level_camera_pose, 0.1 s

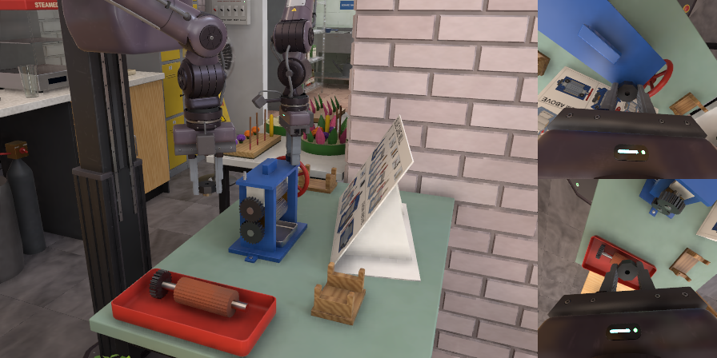R -119 331 853, 0 100 0, 98 0 18, 32. L 59 356 1117, 0 100 0, -22 0 98, 32. Base. Camera 552, 0 35 94, 100 0 0
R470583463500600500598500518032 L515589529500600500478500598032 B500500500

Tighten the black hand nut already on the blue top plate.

R470583463500600500598500518000 L515589529500600500477501597046
